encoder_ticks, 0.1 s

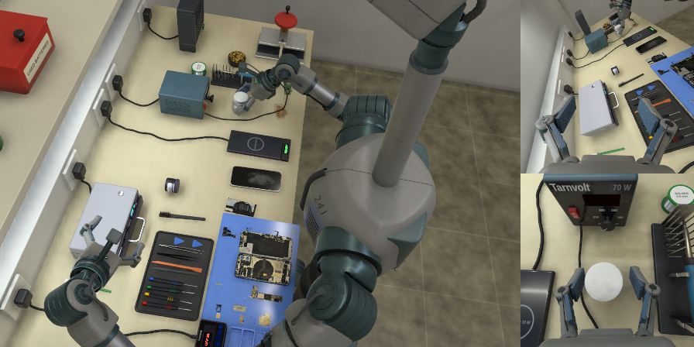R joints -13 35 33 119 -125 76 -16, 407 -475 30, 62 12 -78, 17 -98 -1, 72. L joints 47 37 -18 98 -77 87 -73, 516 152 231, 4 -88 -48, -91 17 -38, 96. Torso joints 283. Camera 191 540 1165, 6 -56 -83, -97 -23 9
1896,2444,2428,3404,627,2918,1866,72,2586,2468,1845,3167,1167,3044,1218,96,283

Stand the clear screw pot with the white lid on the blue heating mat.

1896,2445,2428,3404,626,2918,1863,72,2585,2468,1845,3167,1167,3044,1218,96,283
